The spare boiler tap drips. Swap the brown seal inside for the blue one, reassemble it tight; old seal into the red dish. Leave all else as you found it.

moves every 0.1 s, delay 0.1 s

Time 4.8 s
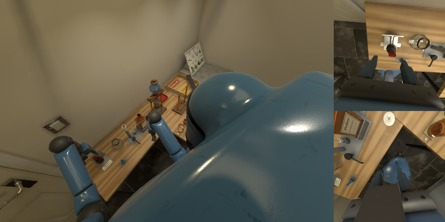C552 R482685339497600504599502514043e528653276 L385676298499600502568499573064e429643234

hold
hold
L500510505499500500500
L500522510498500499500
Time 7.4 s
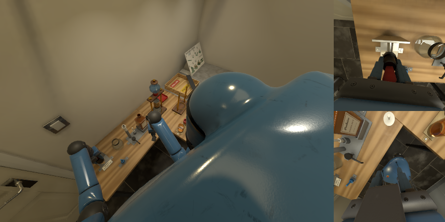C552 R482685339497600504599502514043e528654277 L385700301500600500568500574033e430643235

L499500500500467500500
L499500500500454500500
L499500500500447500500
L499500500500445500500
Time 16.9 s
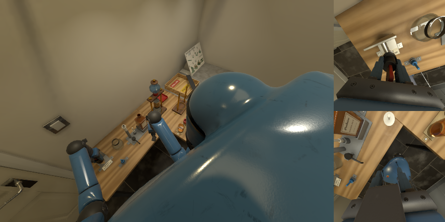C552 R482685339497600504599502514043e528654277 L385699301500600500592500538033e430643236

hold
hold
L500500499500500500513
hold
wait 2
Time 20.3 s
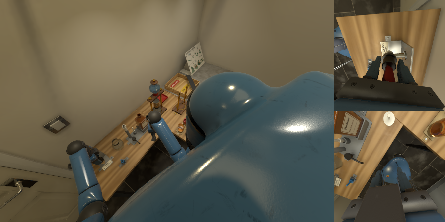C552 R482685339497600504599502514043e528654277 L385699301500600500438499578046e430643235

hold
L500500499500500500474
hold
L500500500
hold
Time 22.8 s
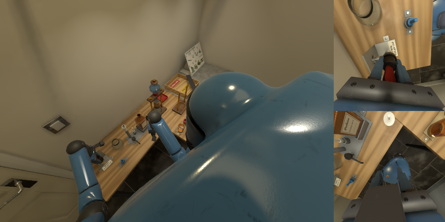C552 R482685339497600504599502514043e528654277 L385699301500600500565499424033e430643235

L500499499500445500500
L500499499500445500500
L500499499500446501500
L500499499500449501500
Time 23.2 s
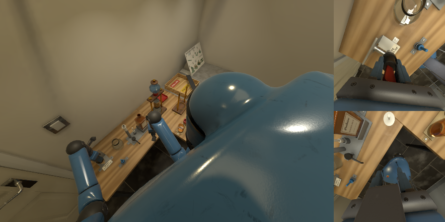C552 R482685339497600504599502514043e528654277 L385699301501600500599499487033e430643235

L500499499500456500500
L500499499500474500500
L500499499499491500500
hold
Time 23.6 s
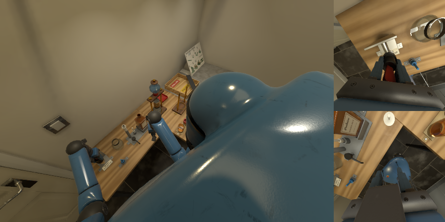C552 R482685339497600504599502514043e528654277 L385699301501600500592499538033e430643235

hold
L500499499500500500513
hold
hold
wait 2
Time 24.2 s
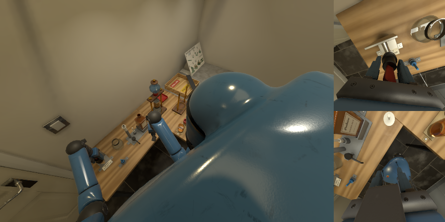C552 R482685339497600504599502514043e528654277 L385698301501600500592500538046e430643235

hold
L500500500500504500500
L500500500500519500500
L500500500500536500500
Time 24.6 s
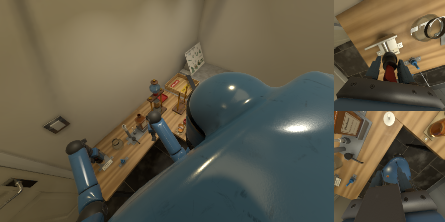C552 R482685339497600504599502514043e528654277 L385698301501600500595499532046e430643235

L500500500500547500500
L501500500500552500500
L501500500500555500500
L500500500500555500500
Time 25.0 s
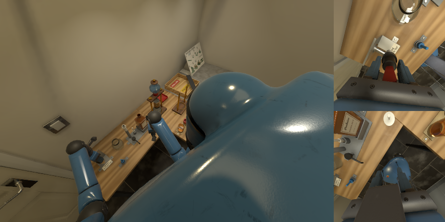C552 R482685339497600504599502514043e528654277 L385699301500600500588499452046e430643236

L500500500500555500500
L500499500500555500500
L500499500500555500500
L500500500500555500500
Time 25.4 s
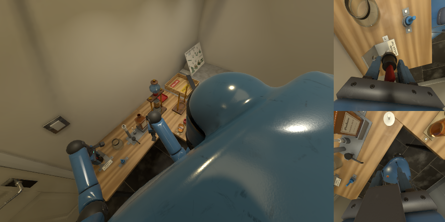C552 R482685339497600504599502514043e528654277 L385699301500600499533500406046e430643236

L500500500500554500500
L500500500500554499500
L500500500500555499500
L500500500500555500500
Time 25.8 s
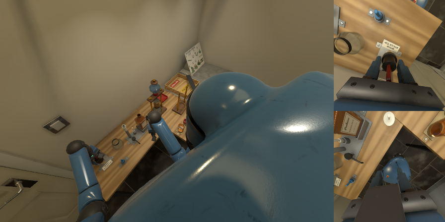C552 R482685339497600504599502514043e528654277 L385699301500600500453500412046e430643236

L500500500500555500500
L500499499500555500500
L500499499500555500500
L500500500500555500500
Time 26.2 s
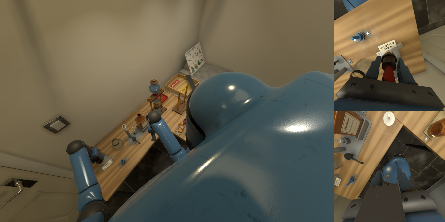C552 R482685339497600504599502514043e528654277 L385699301500600500403500476046e430643236

L500500500500555500500
L500500500500554500500
L501500500500550500500
L501500500500543500500
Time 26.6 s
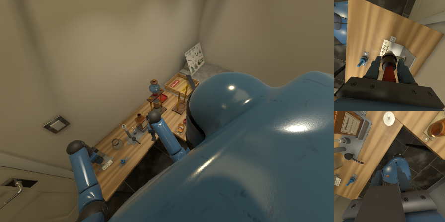C552 R482685339497600504599502514043e528654277 L385699301500600500421500562046e430643236

L500500500500526500500
L500500500500509500500
hold
hold
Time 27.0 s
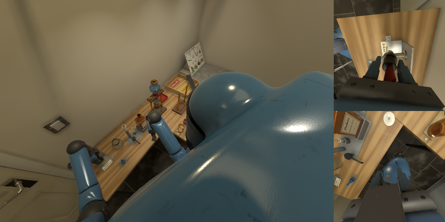C552 R482685339497600504599502514043e528654277 L385699301500600500438500578046e430643236

L500499500500500500474
hold
hold
hold
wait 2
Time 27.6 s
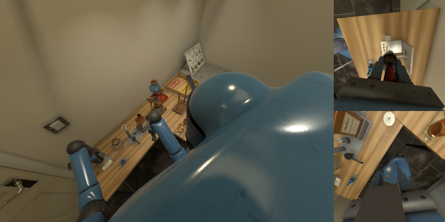C552 R482685339497600504599502514043e528654277 L385699301500600500438500579033e430643236

L500500499500489500500
L500500499500471500500
L500500500500457500500
L500500500500450500500
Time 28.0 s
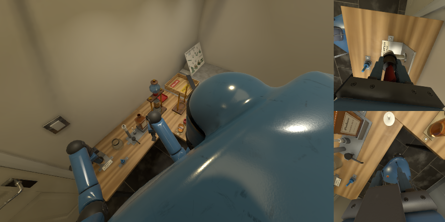C552 R482685339497600504599502514043e528654277 L385699301500600500413500549033e430643236

L500500500500447500500
L500500500500445500500
L500500500500445500500
L500500500500445500500
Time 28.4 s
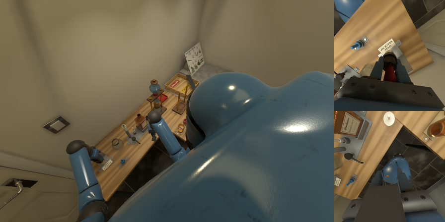C552 R482685339497600504599502514043e528654277 L385699301500600500405500470033e430643236

L500500499500445500500
L500500499500445500500
L500500500500445500500
L500500500500445500500
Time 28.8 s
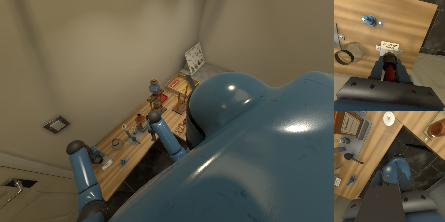C552 R482685339497600504599502514043e528654277 L385699301500600500458500409033e430643235

L500499500500445500500
L500499499500445500500
L500499499500445500500
L500499499500445500500
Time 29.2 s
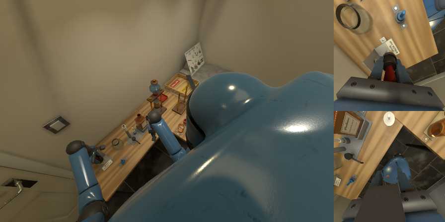C552 R482685339497600504599502514043e528654277 L385698301500600500529500404033e430643235

L500498499500445500500
L500498499500445500500
L500498499499446500500
L500498499499446500500
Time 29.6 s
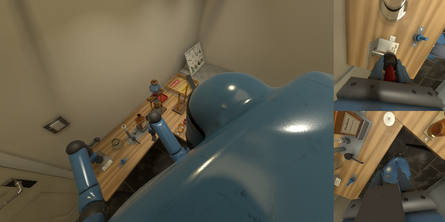C552 R482685339497600504599502514043e529654277 L385698301500600500594500467033e430643235

L500497499500447500500
L500497499500451500500
L500497499500465499500
L500498500500484500500
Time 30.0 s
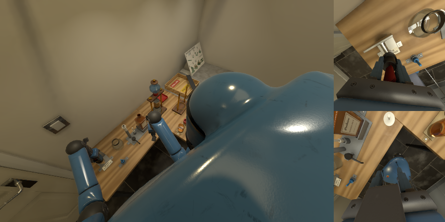C552 R482685339497600504599502514043e528654277 L385698301500600500594500535033e430643235

L500500500500496500500
L500500500
hold
hold
hold
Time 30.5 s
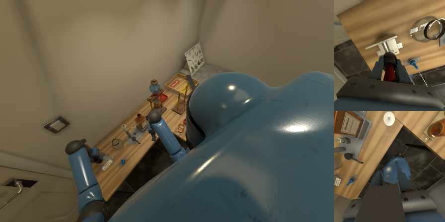C552 R482685339497600504599502514043e528654277 L385698301500600500593500538033e430643235

L501499500
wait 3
R487500494500497500500 L500484500
R472501488500493500500 L499469499
R460502484499491500500 L496469494499500500500
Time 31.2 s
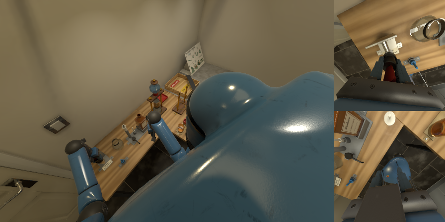C552 R479685338497600504599502516043e528654278 L385695301500600500593500538033e430643235

R453502481499489500500 L491478487
R450502480499488499500 L482488477
R450502480499488499500 L475497467
R451502479498488499500 L472501460
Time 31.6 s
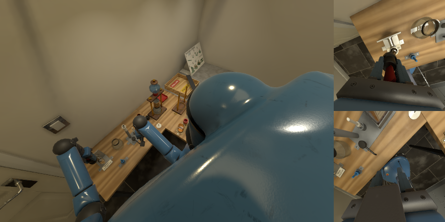C552 R457686330498600502594501534043e518653285 L379685294500600500593500538033e427644232

R451502479498489498500 L471502459
R451502479499489499500 L471501459
R451502480500488500500 L472501459
R450502481500488501500 L472501460
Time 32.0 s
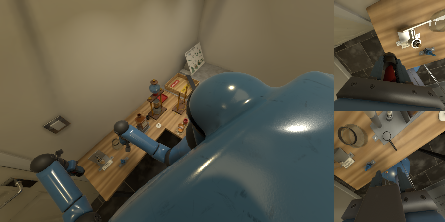C552 R436687321501600500587499550043e504650290 L366685276501600500593499538033e424645225

R450502481499488501500 L473500462
R450502480499488501500 L478500468
R451502480500488501500 L484500477
R451502480500488501500 L491500488
